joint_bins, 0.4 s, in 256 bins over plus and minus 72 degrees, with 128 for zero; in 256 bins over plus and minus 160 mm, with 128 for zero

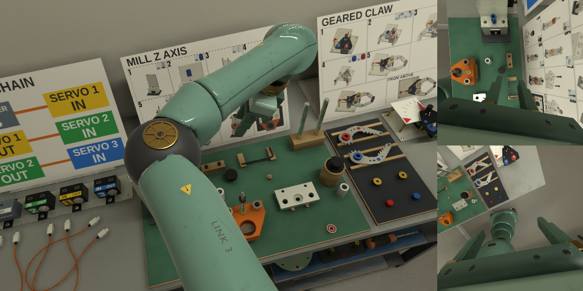R joints 140 41 -103 101 -99 124 -164, 423 -198 426, 0 0 -100, 0 -100 0, 110. L joints 104 33 -100 81 123 -124 -5, 565 283 216, 2 39 -92, 100 -7 0, 33. Torso joints 326. Base. Camera 137 304 737, 58 5 -82, -2 -100 -7

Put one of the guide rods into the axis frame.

128 128 128 128 128 128 128 255 125 104 139 101 130 131 108 77 128 128 128 128
